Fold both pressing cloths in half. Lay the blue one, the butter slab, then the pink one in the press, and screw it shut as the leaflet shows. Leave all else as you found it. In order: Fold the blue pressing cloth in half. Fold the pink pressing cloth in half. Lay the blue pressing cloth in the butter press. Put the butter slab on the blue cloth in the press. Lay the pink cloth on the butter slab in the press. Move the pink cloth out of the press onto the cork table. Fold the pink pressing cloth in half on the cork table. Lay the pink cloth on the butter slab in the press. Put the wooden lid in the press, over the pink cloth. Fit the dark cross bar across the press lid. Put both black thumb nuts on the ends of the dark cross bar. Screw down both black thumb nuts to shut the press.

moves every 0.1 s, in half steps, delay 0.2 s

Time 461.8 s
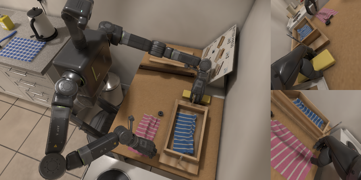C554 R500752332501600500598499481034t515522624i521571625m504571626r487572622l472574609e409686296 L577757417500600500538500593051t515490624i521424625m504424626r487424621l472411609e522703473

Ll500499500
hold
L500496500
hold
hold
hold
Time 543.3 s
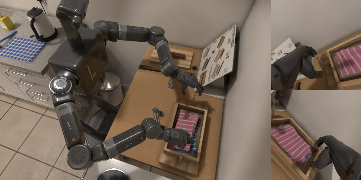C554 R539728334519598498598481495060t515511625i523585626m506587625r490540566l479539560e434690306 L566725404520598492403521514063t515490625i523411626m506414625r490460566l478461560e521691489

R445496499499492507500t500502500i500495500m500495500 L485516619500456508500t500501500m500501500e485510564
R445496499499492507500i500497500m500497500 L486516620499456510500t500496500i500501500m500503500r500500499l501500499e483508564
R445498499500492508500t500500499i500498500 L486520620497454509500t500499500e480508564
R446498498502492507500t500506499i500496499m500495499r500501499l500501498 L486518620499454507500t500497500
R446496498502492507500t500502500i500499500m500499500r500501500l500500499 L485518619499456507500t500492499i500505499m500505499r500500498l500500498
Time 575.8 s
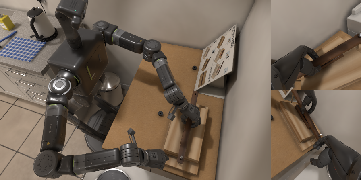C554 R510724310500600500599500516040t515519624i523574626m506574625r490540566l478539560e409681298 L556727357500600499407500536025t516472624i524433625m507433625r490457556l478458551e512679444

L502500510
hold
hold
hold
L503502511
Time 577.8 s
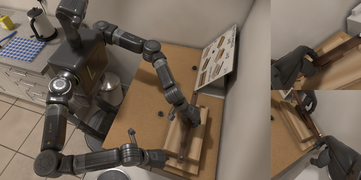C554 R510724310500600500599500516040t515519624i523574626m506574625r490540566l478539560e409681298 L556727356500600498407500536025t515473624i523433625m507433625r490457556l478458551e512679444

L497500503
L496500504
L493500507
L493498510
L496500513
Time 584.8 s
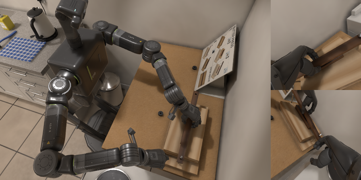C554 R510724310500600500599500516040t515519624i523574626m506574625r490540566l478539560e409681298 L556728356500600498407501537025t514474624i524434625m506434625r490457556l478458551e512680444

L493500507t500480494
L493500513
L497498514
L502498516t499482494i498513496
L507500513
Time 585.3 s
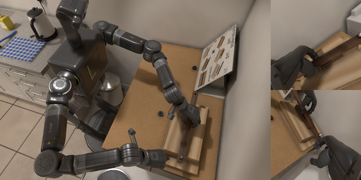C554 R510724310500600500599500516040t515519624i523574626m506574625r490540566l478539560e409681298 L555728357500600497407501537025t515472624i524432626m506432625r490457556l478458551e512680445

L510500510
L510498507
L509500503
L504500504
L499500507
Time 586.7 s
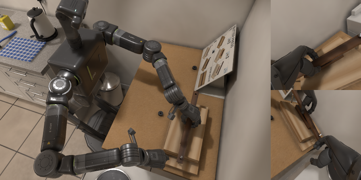C554 R510724310500600500599500516040t515519624i523574626m506574625r490540566l478539560e409681298 L556728356500600498407501537025t515473624i524434625m506433625r490457556l478458551e512681445

L500496506500500500500
hold
hold
hold
hold
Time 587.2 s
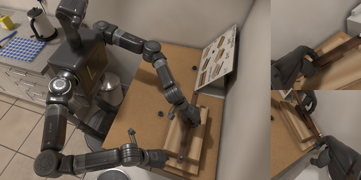C554 R510724310500600500599500516040t515519624i523574626m506574625r490540566l478539560e409681298 L556728356500600497407501537025t515473624i524434625m506433625r490457556l478458551e512681445

hold
L500498508
L502498510
L503500511
L507500510
L510500507
L506500503
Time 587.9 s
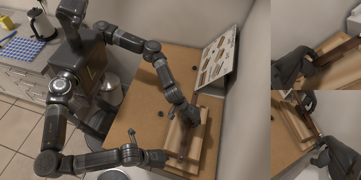C554 R510724310500600500599500516040t515519624i523574626m506574625r490540566l478539560e409681298 L556728356500600497407501537025t515473624i524433625m506433625r490457556l478458551e512681445

L500500503
L494500506
L492500509
L493500513
L495500517
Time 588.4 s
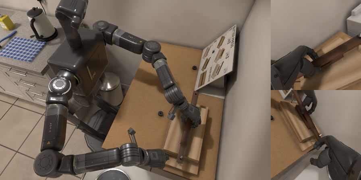C554 R510724311500600500599500516040t515519624i523574626m506574625r490540566l478539560e409681298 L556728356500600497407501537025t515474624i524434625m506434625r490457556l478458551e512681444

L502500518
L506500517
L510500515501498501500t499483496i498515496m500509497
L513502513
L513502507
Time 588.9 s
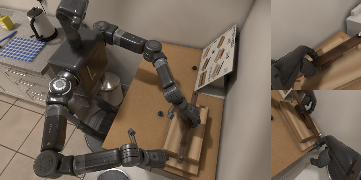C554 R510725310500600500599500516040t515519624i523574626m506574625r490540566l478539560e409681298 L555728357500600497407502537025t516472624i524432625m506432625r490457556l478458551e513681446

L510502504t497481494i498512496
L503502506
L499500510
hold
hold
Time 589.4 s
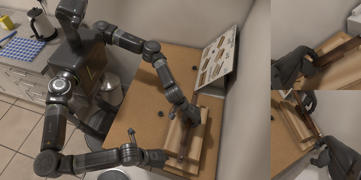C554 R510724310500600500599500516040t515519624i523574626m506574625r490540566l478539560e409681298 L556728357500600497407501537025t516474625i524434625m507434625r490457556l478458551e512681445

hold
L499496504500500500500t499474491i497515495m499510496
L500496506500500503500t499471489i497517494m499512495
L500494508t500470489e500490497
L502490510497498503500i498518494e504482501
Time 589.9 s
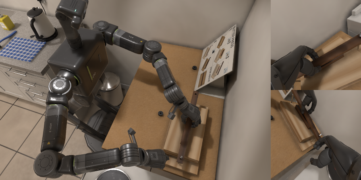C554 R510724310500600500599500516040t515519624i523574626m506574625r490540566l478539560e409681298 L556728357500600497407501537025t516473624i524434625m507433625r490457556l478458551e512681445

L502486510496498501500e504486510
L502482510493500502500e507490510
L503480511493500502500
L504476510493500502500
L497496503501500499500
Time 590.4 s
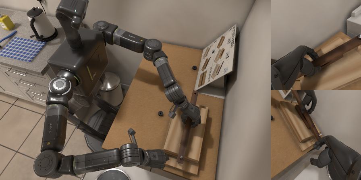C554 R510724310500600500599500516040t515519624i523574626m506574625r490540566l478539560e409681298 L556727357497600495407499536024t516473624i524433625m507434625r490457556l478458551e513679447

hold
hold
hold
L501496504
hold
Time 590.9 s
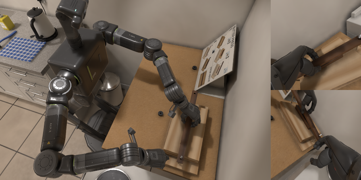C554 R510724311500600500599500516040t515519624i523574626m506574625r490540566l478539560e409681298 L555727357497600494407500536024t516473624i524433625m507434625r490457556l478458551e513679447

Lt499483495i498510497m500507498
L499498504t500498500i500501500m500501500
Lt500501500i500499500m500499500
L499498504t500501500i500498500m500498500
R507484510500504500500t500497500i500503500m500503500 L500486508t500501500i500498500m500498500
R526458528500514500500 L505462521t500502500i500498500m500498500
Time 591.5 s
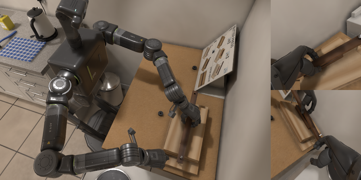C554 R510724311500600500599500516040t515519624i523574626m506574625r490540566l478539560e409681298 L555727357497600494407500536028t516475625i524432625m507432625r490457556l478458551e513679446

R550446549501526499500m500503500 L510448538500498500500t499509500i500493500m500493500r500502502l500501501
R570464568501536499500 L519458558t499509500i500492500m500492500r500501504l501502505
R586490575503540500500 L524474573500498500500i500494500l500501504
R597506569503542500500 L528484580500498500500t500502500m499497500r500501506l500501503
R600518544503542500500 L527488579500496500500l501502503e521492568
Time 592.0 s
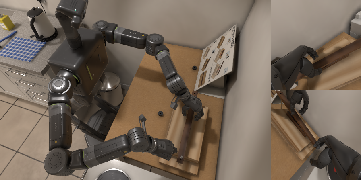C554 R521717321500600502600500496046t515517624i523577626m506577625r490540566l478539560e419680299 L558719365498600494406500535044t515483625i524424625m507424626r490459559l478460553e516676453

R599534513501536499500 L525488577r500501505l501502503
R579536490500526500500e571508539 L518488565503498500500r500500502
R541524489 L509492537r500500502l500500502
hold
hold
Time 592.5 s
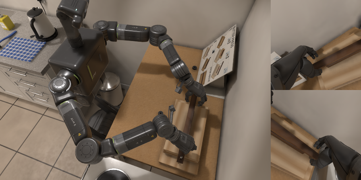C554 R544724327500600503594501467046t515517624i523577626m506577625r490540566l478539560e444683309 L565717384498600495406500533046t515484625i524423625m506423626r490460565l479462558e521675470

R496498499 Ll500499501
hold
hold
R501496504 L501498504
L501498504
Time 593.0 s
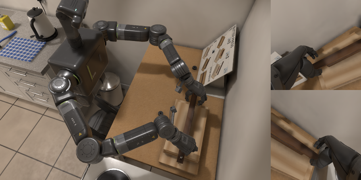C554 R544724326500600503594501467046t515517624i523577626m506577625r490540566l478539560e445683310 L565716384498600496406499533046t515484625i524423625m506423626r490460566l478461559e522675471

L500498506
hold
hold
hold
R500512503 L497510500
R500526503t500503500i500497500m500497500 L496524499t500496500i500503500m500503500
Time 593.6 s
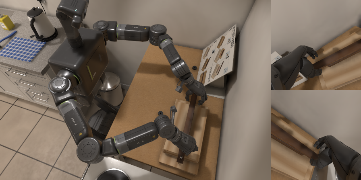C554 R545724326500600503594501467046t515517624i523577626m506577625r490540566l478539560e445683310 L565716384498600496406499533046t515484625i524423625m506423626r490460566l478461560e522675471

R497534503t500505500i500495500m500495500 L496532499t500496499i500501500m500502499
R497530503t500501500i500498500m500498500 L496530499t500491499i499504500m500504499r500500499l500500499
R497520503t500505499i500497499m500498499r500500499l501500499 L497518500t500497500i500504500m500504500r499500500l501500500
R500506503499502499500t500501500i500498500m500498500r499500500l501500500 Lt500495500i500503500m500503500
Rt500503500i500497500m500498500 Lt500501500m500501500r500500501l500500501
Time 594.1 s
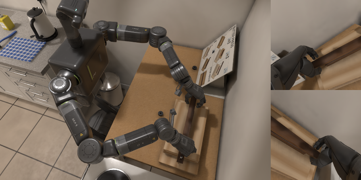C554 R545731326500600503594501467039t515520624i523574626m506574625r490540566l478539560e445686310 L565723383498600496406499533037t515478624i524426625m506426625r490460566l478461559e521678471

R499498504500500500500t501507499i500495499m500496499r500500497l500500498 Lt500497500i500502500m500501500
R497498503t500503500i500496500m500496500r501500500l500499500 Lt500492498i499505499m500504499r500500498l500500498
Rt500503500i500496500m500496500l500500501 Lt500496500i500505500m500504500r500500499l501500500
Rt500497501i500500501m500497501l500500501 Lt500497500i500504500m500504500r500500501
Ri500502500m500496500 Lt500499500i500501500m501500500r500500501
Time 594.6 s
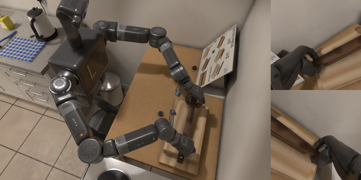C554 R545731326501600503594500467029t515525624i523568625m506569625r490540565l479539559e445687311 L565723383498600496406499533028t515473624i523430625m506430625r490460565l478461559e521679471

Rt500499500i500499500m501500500 Lt501491498i499503499m500502499r500500498l500500498
Rt500507499i500495499m500498499r499500499l500500499 Lt501485496i499506498m500505498
Rt501514497i500492498m500495498r499500497l501500497 Lt501484495i499507498m500506498r500500497l501500497
Rt501517496i499491498m499492497 Lt501484496i499508498m500508498r500500497l501499497
Rr500500497 Lr500500497
Rt501515496i499490498m500492497r500500497l501500497 Li499509498r500500497l500500498
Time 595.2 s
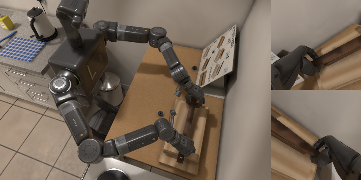C554 R545731326501600503594500467026t515526624i524567625m506567625r490540565l479539558e445687311 L565723383498600496406499533025t515471624i523431625m506431625r490460564l479461557e521679471

Lr500500497l500500498
Rr500500497
Rr500501497l500500498 Lr500499497l500499498
hold
hold
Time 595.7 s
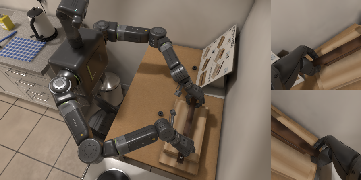C554 R545731326501600503594500466025t515526624i524566626m507567625r490540561l479539555e445687310 L565723383498600496406499533025t515471624i523431625m507431625r490460559l479460554e521679471

Rr500501498l500501498 Lt502485495r500499499l500499499
hold
R496496504 L496496501
Rr500501499l500501499 Lr499499499l500499499
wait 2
R499494504 L497496503
R500492506 L499496504
R500488506
R500482506 L500494506
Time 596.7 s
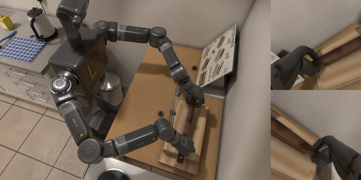C554 R545731326501600503594500466025t515527624i524567626m507567625r490542556l478541551e445687310 L564723383498600496406499533025t515472624i523432625m507432625r490458556l478458551e521679471

R499478507
R499476507 L497494506
R499482504 L499494504
R499482504
R499482504 L500494503
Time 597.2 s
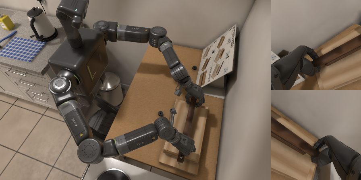C554 R545729327501600503594500466025t515527624i524567626m507567625r490542556l478541551e445686310 L564723384498600496406499533025t515472624i523432625m507432625r490458556l478458551e521678471

R499482504 L500494503
R499484504 L500494503
R499482504 L500494503
R499482504 L500494503
R499484504 L500494503
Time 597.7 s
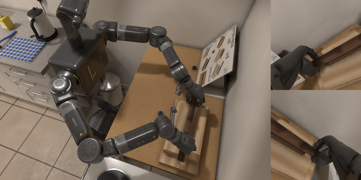C554 R545726327501600503594501466025t515526624i524566626m507567625r490542556l478541551e445684310 L565722384498600496406499533025t515472624i523432625m507431625r490458556l478458551e521678471

R499488504
hold
L499496501
hold
Li500507498m499508497r500499499
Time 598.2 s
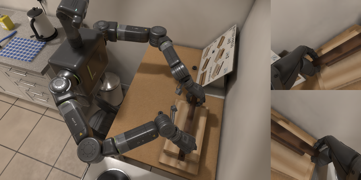C554 R545723327501600503594500466025t515527624i524567626m507567625r490542556l478541551e446683310 L565721384498600496406499533025t515472624i523432625m507431625r490458556l478458551e521678471

hold
L497498503
Rt502515496m499493498r499501499l500501500
R499498504 L497502503
L497506503
R499500504 L497510503
R499502504i498490496 L499510501
R499504504 L499510501
R499506504 L497510500
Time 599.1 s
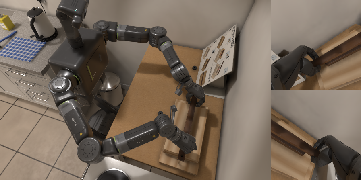C554 R545723327501600503594500467025t515526624i524567626m506567625r490543556l478542551e446684310 L565722384498600495406499533025t515472624i524432625m506431625r490457556l478458551e521678471

R497508503 L496510501
R497510503 L496510501
R499510504 L499508501
R499512504 L499510501
R499510504 L499510501
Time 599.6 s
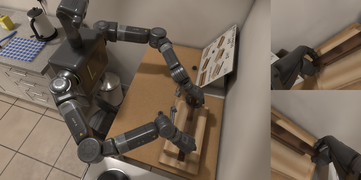C554 R545726327501600503594500467025t515526624i523566625m506567625r490543556l478542551e446685310 L565726384498600496406499533025t515472624i524432625m506431625r490457556l478458551e521680471

R497512503 L497510500
R497514503 L497510500
R499496501 L499494501t504485496i499507499
hold
hold
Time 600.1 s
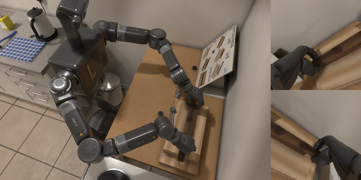C554 R545728327501600503594500467025t515526624i523566625m506566625r490543556l478542551e445686311 L565729384498600495406500533025t515472624i524432625m506431625r490457556l478458551e521682471

hold
hold
hold
R499498504
R499502504 L497498503
R499506504 L497500503
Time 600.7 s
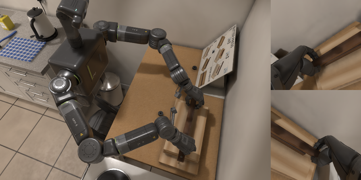C554 R545727327500600503594501467025t515526624i523566625m506566625r490543556l478542551e446686311 L565728384498600495406499533025t515472624i524432625m506431625r490457555l478458551e521682471

R497508503 L497504500
R497508503 L497504500
R497506503 L497504500
R499504504 L497502503
hold
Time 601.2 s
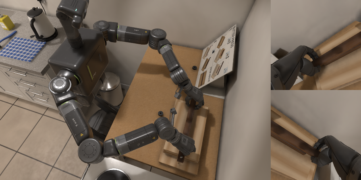C554 R545730327501600503594500467025t515526624i523566625m506566625r490543556l478542551e445687311 L565729384498600496406499533025t515472624i524432625m506431625r490457555l478458551e521682471

hold
hold
Rt501509498i500495499m500497499 L499500501t502492498i499504499m500505498
R499498504t500501500i500499500m500499500 L499502501t500499500i500501500m500501500
Rt500499500i500501500m500501500 Lt500501500i500499500m500499500
R497492503t500498500i500501500m500501500 L497492503t500501500i500498500m500498500
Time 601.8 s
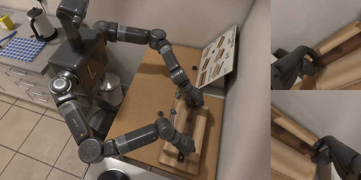C554 R545730327501600503594500467026t515526624i523566625m506567625r490543556l478542551e445687311 L565730384498600496406499533026t515472624i524432625m506431625r490457556l478458551e521682471

R497464503t500498500i500502500m500502500 L497454503t501502500i500498500m500498500
R494434506t500501500i500499500m500499500 L500412508t501499500i500501500m500501500
R482428524499502499500t500496500i500504500m500505500r500500501 L506396525499492499500t500505500i500496500m500496500r500500501l500501501
R468442541499506499500t500490500i500511500m500511500r500499502l500499501 L511416549500482500500t500512500i500490500m500490500r500502504l501502503e506454523
R457464559499508501500m500511500r500498506l501498505 L521460576501472501500m500491500r500503505l501502506e505476544
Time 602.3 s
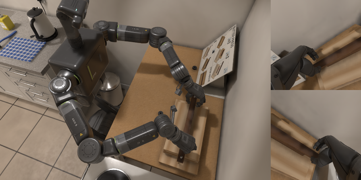C554 R544722327501600503594500466029t515524624i523568625m506568625r490543556l478542551e446685311 L565719384498600495406500533029t516474624i524430625m506429625r490457556l478458551e521679471

R454480564499508501500r500499504l500498504 L525502594501466501500i500494500r500502506l500501503e505498555
R452494570499508501500r500499506l501498506 L528534603501462501500l501502503e502516564
R450498569499508501500i500501500r500499505 L527540601501462501500l501502503e501518557
R449498570501508501500l501500504 L527542601501460501500r500500502l501501504e498520554
R450498569501508501500l501500502 L526542600501460501500r500500502e495520554
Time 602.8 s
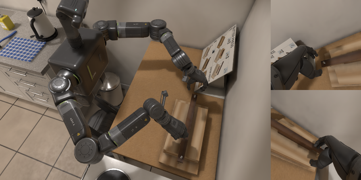C554 R534716342501600502592499460051t514514624i523579625m506580625r490541562l478539557e444682309 L571716405499600495400499506051t515486624i524420625m506420625r490460562l478461556e523675483

R452502570499510501500r500500501 L524542599501462501500r500500502
R456510571499510501500e526502517 L526542600501462501500r500500502
R466520573499508501500 L526542600501462501500
R476530571499508501500 L526542600501462501500
R487544568500508503500 L525542597501462501500
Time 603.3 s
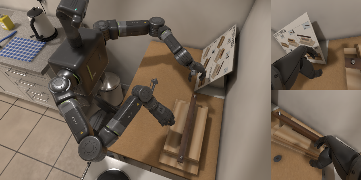C554 R522718360501600501588500453051t514513624i523580625m506580625r490540566l479539559e447683311 L578726430499600496404498472051t515486624i524420625m506420625r490460565l479461560e521680497

R497552564501506501500 L525542597503462500500e492514531
R505558558500506500500 L525542597503462500500e492510528
R509560554500506500500 L525540597501462501500
R512560551499506501500 L525540597501460501500
R512560551500506500500e533530546 L524540599501460501500
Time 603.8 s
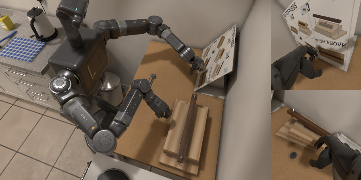C554 R520730376500600501585500447051t514513624i523580625m506580625r490540566l479539559e457689320 L585738455499600497419498442051t515486624i524420625m506420625r490460566l479461560e519684506

R512562551499506499500 L524542599503462500500
R512556548 L524536590503466500500
R506536531500502500500 L514524558503476500500
R502512510
L496496499
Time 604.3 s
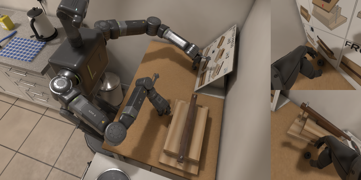C554 R524746389500600500583500444051t514513624i523580625m506580625r490540566l479539559e465698332 L592749480499600498442497419051t515486624i524420625m506420625r490460566l479461560e517689511

hold
hold
hold
hold
R499498496 L499498496
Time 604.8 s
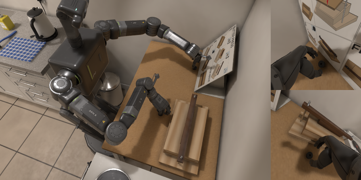C554 R524746389500600500582500443051t514513624i523580625m506580625r490540566l479539559e465699333 L592749480499600498444498417051t515486624i524420625m506420625r490460566l479461560e517689511

hold
hold
hold
hold
R494516500 L497506500
R492534500 L497516500
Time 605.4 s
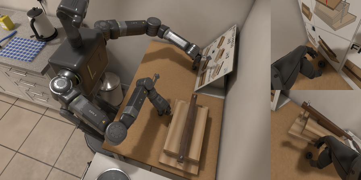C554 R524746389500600500582500443051t514513624i523580625m506580625r490540566l479539559e465699333 L592749480499600498444498418051t515486624i524420625m506420625r490460566l479461560e517689510

R492542500 L496524499
R494536500t500503500i500498500m500497500 L496526499t500497500i500503500m500503500e500506494
R497532500t500505500i500495500m500495500 L497528500t500495500i500505500m500505500
R497530500 L497526500i500505500
R497520500t500505500i500495500m500496500 L499518499t499496500i500505500m500505500
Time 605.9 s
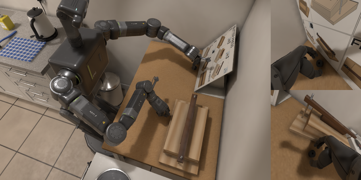C554 R523754389500600500582500443050t515514624i523580625m506579625r490540566l479539559e464703334 L591754480499600498443498418050t515486624i524420625m506421625r490460566l479461560e516691510

Rt501501500i501500500m500499500 L497506497t500499500i500501500m500501500
Rt501508499i500497500m500496499r500500499l500500499 Lt500492499i500504499m500504499r500500499l500500499
Rt500503500i500496500m501496500r500500501l500500501 Lt500497500i500504500m500504500r500500501l500499500
Rt500503500m501495500l500500501 Lt500497500i500505500m500505500l501500500
Rt500502500i500496500m500496500r500500501 Lt500498501m500504501r500500501l500500501
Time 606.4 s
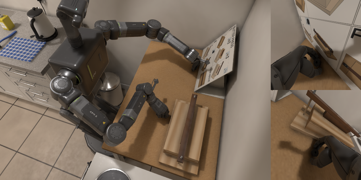C554 R523758389500600500582500443039t515520624i524574625m506574625r490540566l479539559e463705334 L591758480499600498443498418039t515480624i524426625m506426625r490460566l479461559e516693509

Rt500503500i500496500m500495500 Li500505500m500505500
Ri500496500m500495500l500500499 Lt500497500i500505500m500505500
Rt500503500i500496500m500496500 Lt500495500i500505500m500506500
Rt500498500i500496500m500501500 Lt500499500i499500500m500505500
Ri500496500 Lt500498500i500501500m500501500
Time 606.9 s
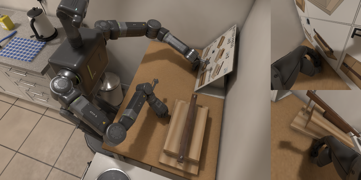C554 R523758389500600500582500443028t515524624i523567625m506567625r490540567l479539560e463705334 L591758480499600498444498418027t515475625i524433625m506434625r490460567l478461560e516693509

Rt500506499i500499500m500497499r500500499 Lt500490498i499505499m500504498r500500498l501500498
Rt501515497i499496499m500492498r500500497l501501498 Lt501481495i499509498m500507497r500500497l501500497
Ri499497499 Lt501484496i499508498m500507497
Rt501510498m500495498r500500497l501501497 Lt501484496i499509498m500508497r500500497l501500497
Rt501512497i499495498m499494497r500500497 Lt502484496r500500497
